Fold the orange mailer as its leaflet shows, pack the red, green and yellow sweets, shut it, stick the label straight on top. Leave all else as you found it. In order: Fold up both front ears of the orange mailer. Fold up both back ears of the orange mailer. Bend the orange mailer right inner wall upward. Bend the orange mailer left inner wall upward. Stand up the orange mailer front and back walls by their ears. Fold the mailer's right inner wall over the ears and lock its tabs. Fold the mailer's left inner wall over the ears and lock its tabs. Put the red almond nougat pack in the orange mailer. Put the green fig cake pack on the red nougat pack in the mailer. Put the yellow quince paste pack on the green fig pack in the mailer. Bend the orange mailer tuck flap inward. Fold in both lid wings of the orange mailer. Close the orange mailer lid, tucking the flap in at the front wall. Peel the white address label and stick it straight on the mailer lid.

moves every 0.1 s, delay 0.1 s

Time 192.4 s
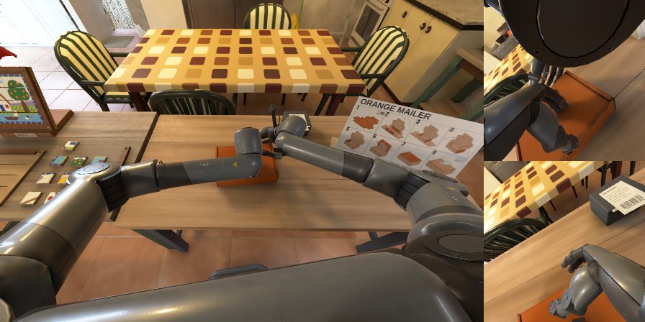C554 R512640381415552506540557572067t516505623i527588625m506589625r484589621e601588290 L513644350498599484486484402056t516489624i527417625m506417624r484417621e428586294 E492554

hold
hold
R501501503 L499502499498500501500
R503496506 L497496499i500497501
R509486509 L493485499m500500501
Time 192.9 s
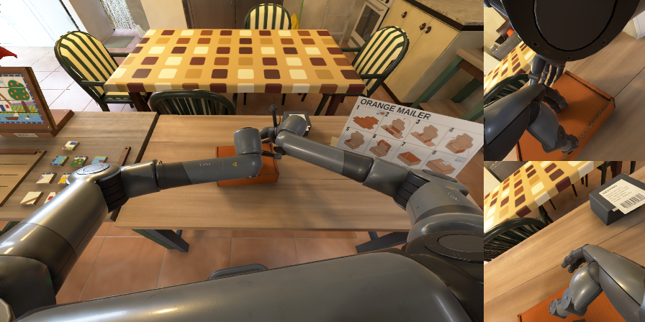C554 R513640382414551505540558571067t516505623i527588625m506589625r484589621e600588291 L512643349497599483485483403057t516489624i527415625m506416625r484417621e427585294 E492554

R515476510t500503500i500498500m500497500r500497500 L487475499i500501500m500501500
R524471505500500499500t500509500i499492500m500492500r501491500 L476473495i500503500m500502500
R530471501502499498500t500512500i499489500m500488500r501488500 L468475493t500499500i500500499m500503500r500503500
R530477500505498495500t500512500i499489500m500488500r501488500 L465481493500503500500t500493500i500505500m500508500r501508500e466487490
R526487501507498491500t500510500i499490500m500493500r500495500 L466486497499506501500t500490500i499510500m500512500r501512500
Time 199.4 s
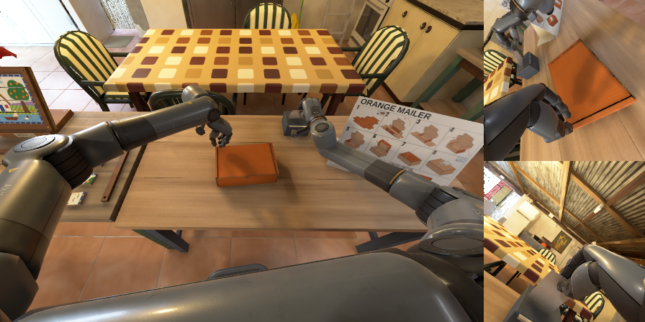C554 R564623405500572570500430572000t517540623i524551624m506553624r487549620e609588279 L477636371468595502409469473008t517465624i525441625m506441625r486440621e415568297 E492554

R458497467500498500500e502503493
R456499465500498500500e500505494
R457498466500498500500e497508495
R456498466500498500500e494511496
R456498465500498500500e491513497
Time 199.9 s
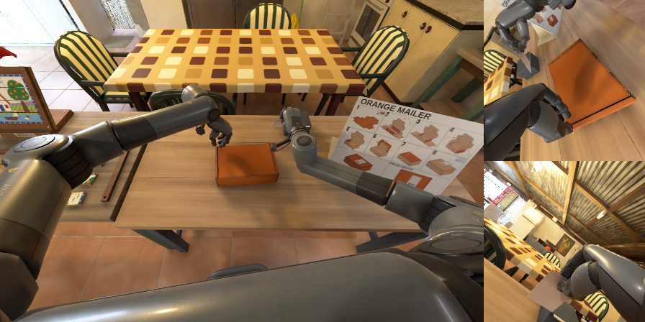C554 R540622386497572570498430571000t517540623i524552624m506553624r487549620e608592276 L477636371468595502409469473008t517465624i525441625m506441625r486440621e416568297 E492554

R456498465500498500500e489515497
R456499466500498500500e486517498
R456499466500498500500e484517499
R457498466500498500500e482517500
R462498470500498500500
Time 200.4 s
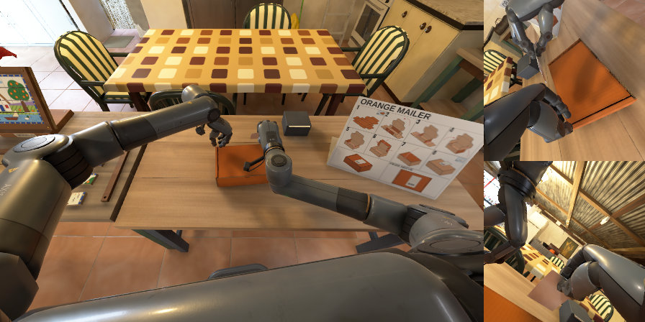C554 R516622368495571570495430571000t517540623i524551624m506553624r487549620e600601275 L477636371468595502409469473008t517465624i525441625m506441625r486440621e416568297 E492554

R469499475500498500500
R480499484
R490500492
hold
hold
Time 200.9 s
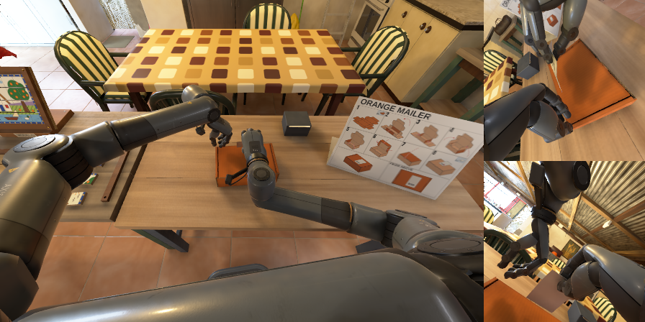C554 R506621360494571570494430571000t517540623i524551624m506553624r487549620e594606275 L477636371468595502409469473008t517465624i525441625m506441625r486440621e416568297 E492554

hold
R500500500t502513495m500495497r500499500
hold
R500504500500500501500 L503500500
R499508501499500502500 L507500500
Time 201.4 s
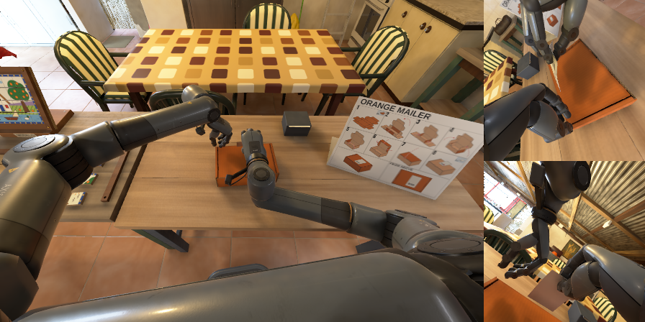C554 R506622360494571570494430571000t517540623i524551624m506553624r487548620e595606274 L478636371468595502409470473008t517465624i525441625m506441625r486440621e416568297 E492554

R499511499499501502500 L515499500
R500513497500501502500 L522499500
R501514493 L529499500e520499509
R501514490501500501500 L533499500e522497509
R502514488502500500500m500495498r500499500e503501495 L532500500
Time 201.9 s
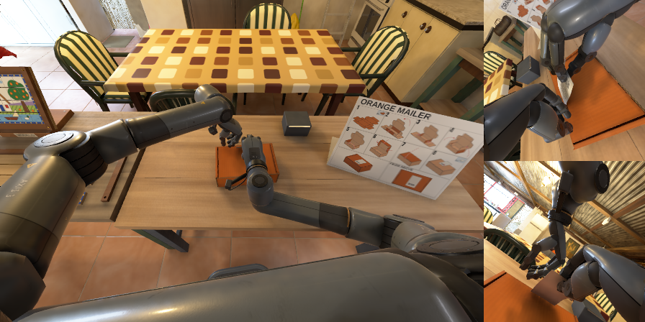C554 R506629358492571570497430571000t517539623i524551624m506553624r487548620e594608272 L490636371468595502409469473008t517465624i525441625m506441625r486440621e424568301 E492554

R502514488503500500500 L528502499500499500500
R501514488503500500500 L523503499
R500515489503500501500 L517504499
R500516490504500501500r500499500 L511504498
R501515492505500500500 L507505498
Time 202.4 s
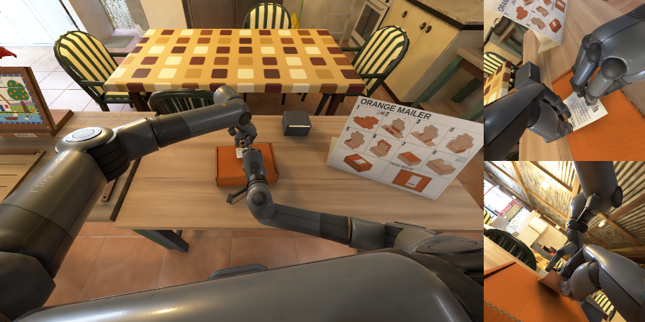C554 R507637352492567574498426567000t517539623i524551624m506552624r487547620e594609268 L502638370468595501409469472008t517465624i525441625m506441625r486440621e433569303 E492554

R501512494504500500500 L503508499
R500510496503500500500 L501511498
R500506498 L500513498
L500513499
R500500500 L500510499
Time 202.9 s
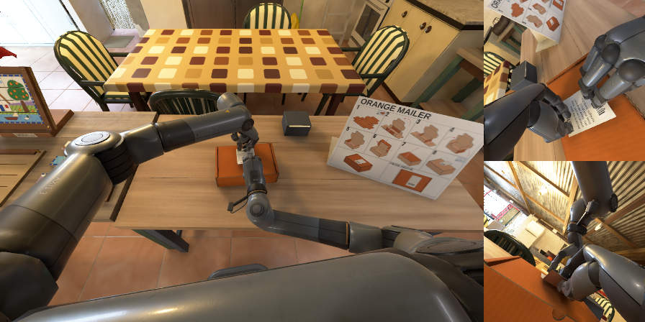C554 R507641350492563577498422563000t517539623i524551624m506552624r488546620e594610267 L503643370468595502409469472007t517465624i524442625m506441625r486440621e435572302 E492554

L499508499
L498508499i500497501
L497508499i500495501
Li501494502
Li501492502m500499500
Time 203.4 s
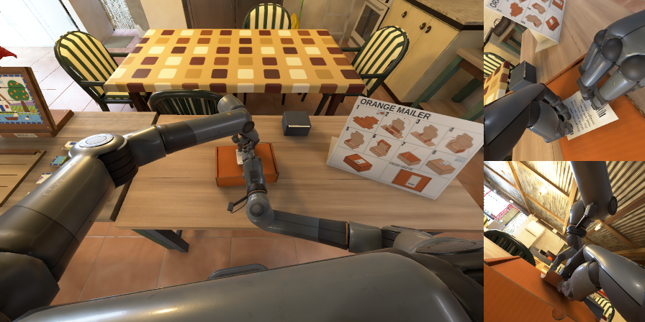C554 R507641350492563577498422563000t517540623i524551624m506552624r488546620e593610267 L503644370468595502409470472005t517465624i524445623m506442624r486440621e435572302 E492554

hold
Li501491503
Li501490503
Li501489503m500498500
Lm500499500
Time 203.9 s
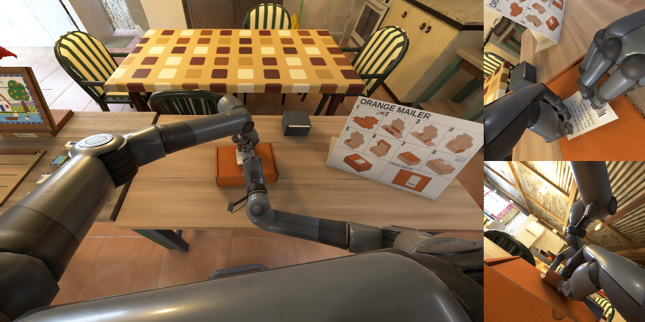C554 R507641350492563577498422563000t517540623i524551624m506552624r488546620e593610268 L503644370468595502409470472006t517465624i524445623m506441624r486440621e435572302 E492554

R499501502 Li501488503
Li501487504
R499500501 Li501487504
Li501486504
hold
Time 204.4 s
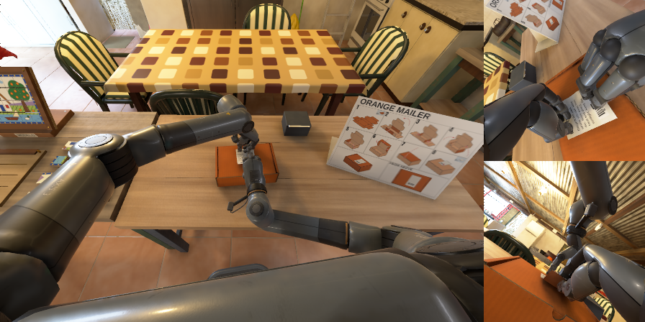C554 R507641350492563577498422563000t516540623i524551624m506552624r488546620e593610268 L503644370468595502409470472007t517465624i524444623m506440624r486440621e435572302 E492554

Rt501507498i500496499m500497499 Li501485504
Rt501500500i500499500m500499500 Li501484504
Rt500499500i500501500m500501500r500501500
Rt500498500i500502500m500502500r500502500 Li501483504
Rt500498500i500503500m500503500r500503500
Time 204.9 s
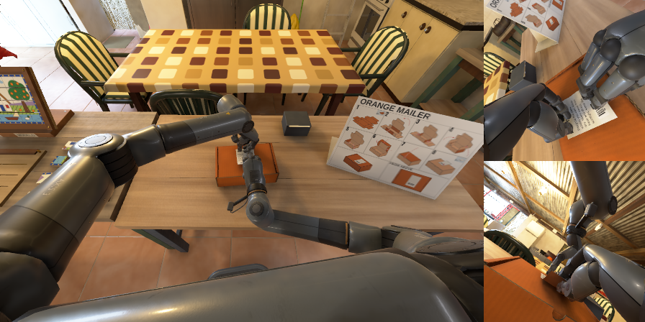C554 R507641350492563577498422563000t516538623i524552624m506553624r487547620e593610268 L503644370468595502409470472007t517465624i524443624m506440624r486440621e435572303 E492554

Rt500497500i500503500m500503500r500504500 Li502482504
Rt501491500i501511500m500509500r499513501
Rt501485500i501514500m500512500r499516501
Rt502485499m500511500 Li502482504
Rt501488499r499509500 Li502481504
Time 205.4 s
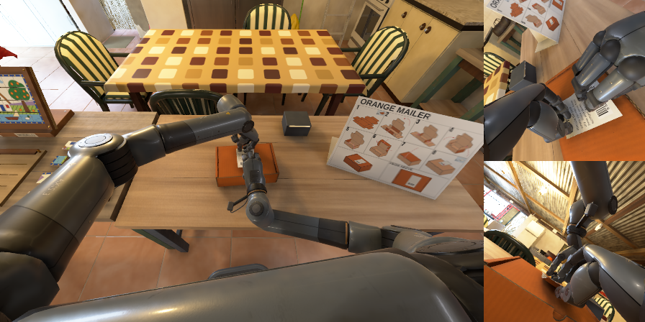C554 R507641351492563577498422563025t517525623i525566624m506566624r486563621e593610268 L503644370468595502409470472007t517465624i524443624m506440624r486440621e435572302 E492554

Rt501492499r499505500
Rt501494500 Li502479503
Rr500502500 L498508500
Rt500496501 Li502479503
R500501498t500497501 Li502479504
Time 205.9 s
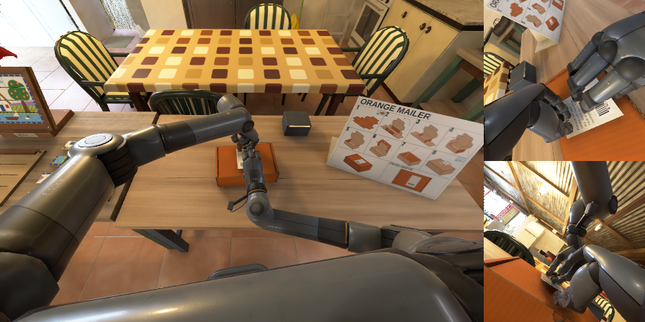C554 R507641351492563577498422563031t517520622i525568625m506568624r485569621e593610268 L503644370468595502409470472008t517465624i524442624m506440624r486440621e435572303 E492554

R501501497t500498501 Li502479504
R502501493t500499501
R504501488t500500501
R506499483t500491500i501509500m500509500r499508500e509496492 Li502479504
R510497478498500500500t500483499i501514500m500514500r499514500e514493490
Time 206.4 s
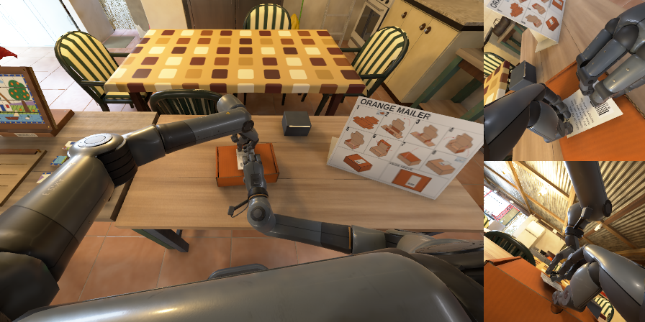C554 R508641346492563577497422563032t517520624i525568625m506569624r485569621e595610266 L503644370468595502409470472008t517465624i525441624m506440624r486440621e435572303 E492554

R517493478496500500500t499489500r499511500 L500508500
R527489481494500499500t499497500r499507500 L500507500
R536486488493499498500 L500504500
R543484495492499498500t500503500i500501500 L500500500i502479503
R545483502491500498500t500496500i501507500m500507500r499507500e537454495 L502497495
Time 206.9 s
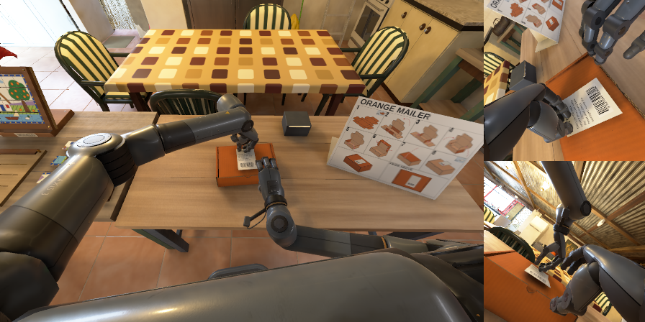C554 R524634335492571570495430571056t517510623i527582625m506582624r484583621e612596257 L502643370468595502409470472011t517465624i525436626m506440624r486440621e435572302 E492554

R546482507491500498500t500489500i501512500m500512500r499512500 L502496487
R544482509492500498500t500484500i502516500m500516500r499516500 L502498480i501491500
R540483508492500498500t500484499i502516499m500517500r498517500 L501502477i500500499
R532486505494500499500t500487498i501512499m500513500r499510500 L501506479i500505499
R520491503496500499500m500508500r499507499 L500510487i499506499
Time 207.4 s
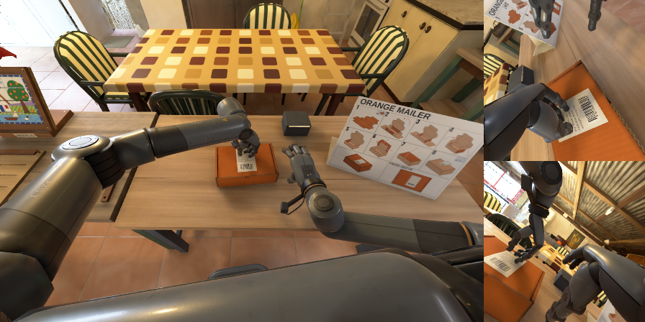C554 R546625337494582558493442581096t516490623i529604624m506604625r482604622e626567256 L503642360468595502409470472016t517466624i526426627m506440624r486440621e428573300 E492554

R510496503 L500511494i499506499
R504500502 L498512497i499508499
Rr500501500 L497511498i499507499
L495507498i499506500e500498501
R499500501 L495502498i500503500
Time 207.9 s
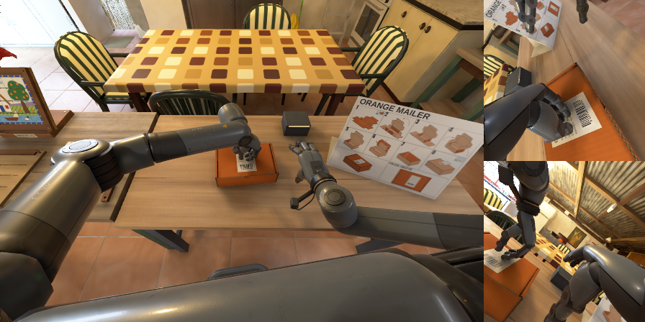C554 R549625338494582556492443582096t516487622i529606624m506607625r482607621e627562256 L504644359468595502409470472009t517466624i525441624m506440624r486440621e427573300 E492554

L497496498
L499493492
L501492485
L502497480i500499500
L501504482
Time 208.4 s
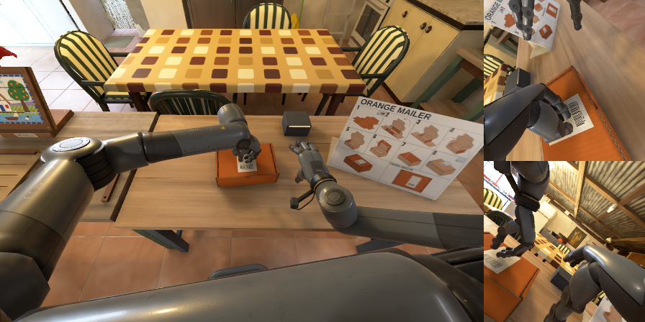C554 R549625338495582556492443582096t516487622i529606624m506607625r482607621e627562256 L504642353468595502409469472008t517466624i525441625m506440624r486440621e424572299 E492554

L501509487
L500510495
L500507499
L500505500
L499501500
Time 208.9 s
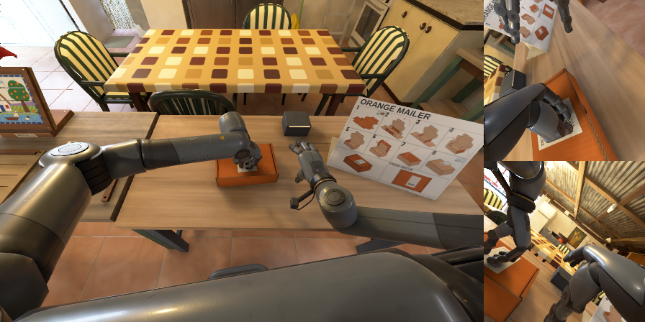C554 R549625338495582556492443582096t516487622i529606624m506607625r482607621e627562256 L504645350468595502409470472007t517466624i524443624m506440624r486440621e423574298 E492554

L498496500
L496488499499500499500t500506500i501491501m500495500r500495500
L492480498500499498500t500511499i501487500m500489500r499491500
L481476495500497496500t500516500i501484500m500485500r499487500
L468474492500495493500t500518500i502484500m500483500r499484500
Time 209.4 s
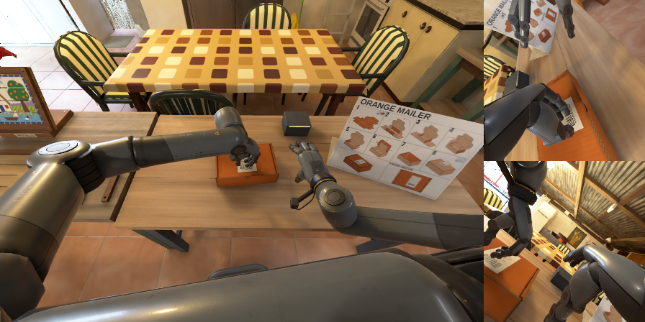C554 R549625338494582556492443582096t516487622i529606624m506607625r482607621e627562255 L500637349471596501409472470029t517475623i526429625m506430624r486432621e416571296 E492554

L456475490500493490500t500501500i500501500m500499500r500498500e449489473
L449479490500492489500t500501500i500501500m500499500r500498500e447488465
L447482490500492489500t500504500i500496500m500496500r499495500e450488459
L447483490500492489500t500513500i501487500m500487500r499488500e456485456
L451485492500493490500t500517500i502483500m500484500r498483500
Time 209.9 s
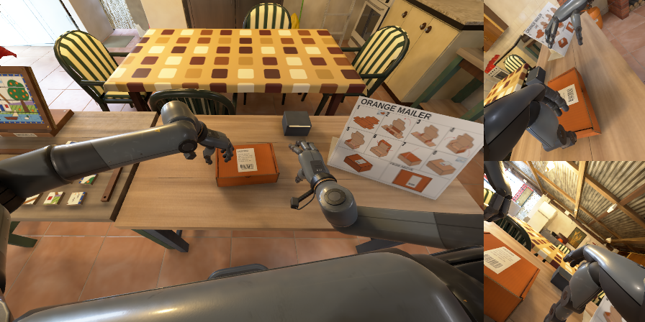C554 R549624338495582556492443582096t516487622i529606624m506607625r482607621e627562255 L474626343491600500410491457050t517486624i527420625m506419625r484420621e390565277 E492554

L459488494500494492500t500518500i502483500m500483500r498483500
L472493495500496495500t500515500i502483500m500483500r498482499
L485497498500498497500t500515498i501486499m500484500r499485499
L495499500m500490500
Li500497499r500495500
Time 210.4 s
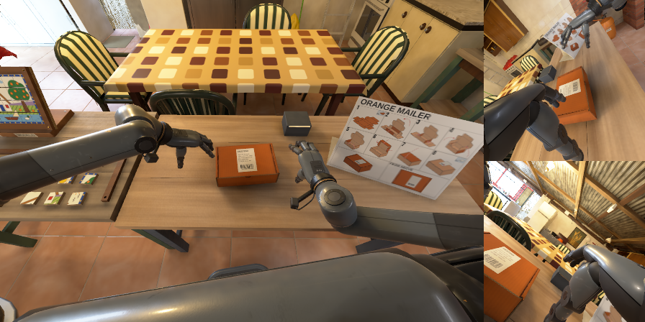C554 R549625338495582556492443582096t516487622i529606624m506607625r482607621e627562256 L461622341500600500413500452096t517511623i529395624m506394625r482395621e381560265 E492554

hold
hold
hold
hold
hold
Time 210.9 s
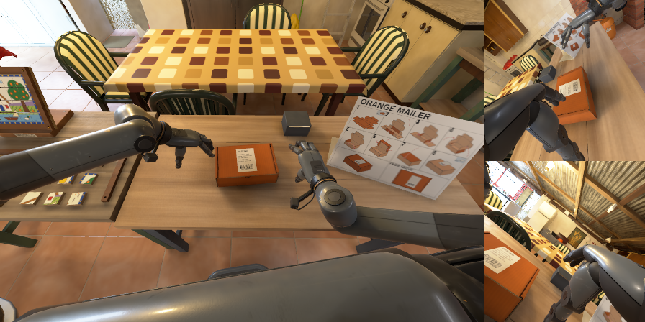C554 R549625338495582556492443582096t516487622i529606624m506607625r482607621e627562256 L461622341500600500413500452096t517512622i529395624m506393625r482393621e381560265 E492554

hold
hold
hold
hold
hold
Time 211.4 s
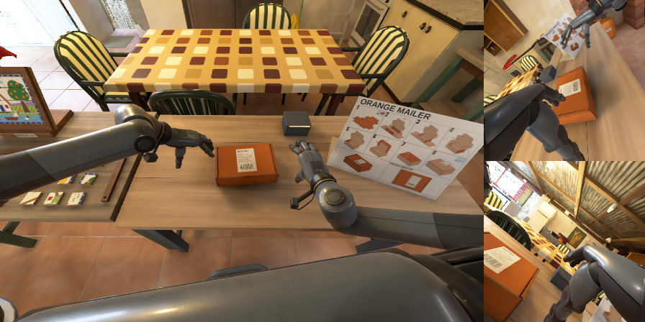C554 R549625338495582556492443582096t516487622i529606624m506607625r482607621e627562256 L461622341500600500413500452096t517512622i529395624m506393625r482393621e381560265 E492554

done
